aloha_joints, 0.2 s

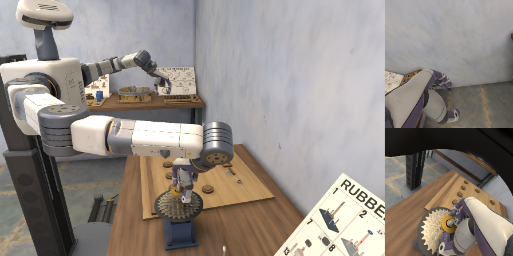R joints 86 53 -91 48 123 -108 -103, 524 -450 136, -20 -5 -98, -26 97 0, 26, tips 16 18 107, 16 76 108, 6 43 74, -10 40 66, -21 39 59. L joints 97 79 -83 129 63 -92 77, 466 361 237, 1 -1 -100, -86 -50 -1, 55, tips 15 -12 124, 24 -82 125, 7 -82 125, -10 -40 66, -21 -39 59. Torso joints 681. Base. Camera 513 -963 526, 9 93 -36, 100 -9 0
[1.690, 1.382, -1.450, 2.254, 1.099, -1.601, 1.352, 0.57, 0.015, -0.012, 0.124, 0.024, -0.082, 0.125, 0.007, -0.082, 0.125, -0.010, -0.040, 0.066, -0.021, -0.039, 0.059, 1.506, 0.930, -1.585, 0.832, 2.150, -1.882, -1.796, 0.27, 0.016, 0.018, 0.107, 0.016, 0.076, 0.108, 0.006, 0.043, 0.074, -0.010, 0.040, 0.066, -0.021, 0.039, 0.059, 0.681, 0.000, 0.000, 0.000]

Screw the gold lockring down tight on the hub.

[1.690, 1.382, -1.450, 2.255, 1.099, -1.601, 1.353, 0.58, 0.015, -0.012, 0.124, 0.024, -0.082, 0.125, 0.007, -0.082, 0.125, -0.010, -0.040, 0.066, -0.021, -0.040, 0.059, 1.507, 0.935, -1.585, 0.840, 2.148, -1.876, -1.783, 0.26, 0.017, 0.021, 0.107, 0.017, 0.073, 0.108, 0.006, 0.044, 0.073, -0.010, 0.040, 0.066, -0.021, 0.039, 0.059, 0.681, 0.000, 0.000, 0.000]
